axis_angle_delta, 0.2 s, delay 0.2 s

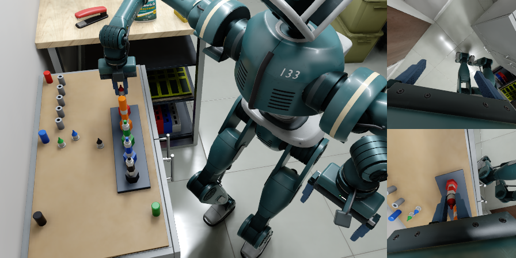R 304 -403 135, 0 0 -100, -81 58 0, 18. L 298 320 277, 0 0 -100, 0 -100 0, 110. Base. Camera 751 322 939, -48 -43 -77, -70 71 4

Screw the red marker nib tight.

right position: 0.0 0.0 0.0; rotation: 0.02 -0.01 1.00 3.5; gripper: 1.2
left position: 0.0 0.0 0.0
base: 0.0 0.0 0.0
